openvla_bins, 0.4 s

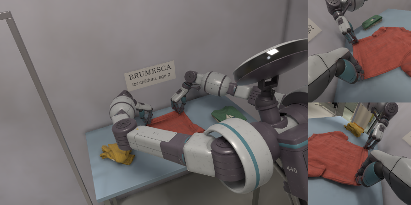R 178 57 1710, 14 84 52, -95 26 -17, 0, tips 21 47 154, 30 62 155, 6 61 154. L -45 129 1660, 13 85 52, -85 36 -37, 0, tips 22 -48 154, 31 -65 156, 6 -61 153. Base. Camera 1030, -13 -84 -53

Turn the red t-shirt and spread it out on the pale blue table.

120 120 147 129 136 132 0 128 128 128 128 128 128 128 128 128 120 121 148 127 120 123 0 128 128 128 128 128 128 128 128 128 128 128 128
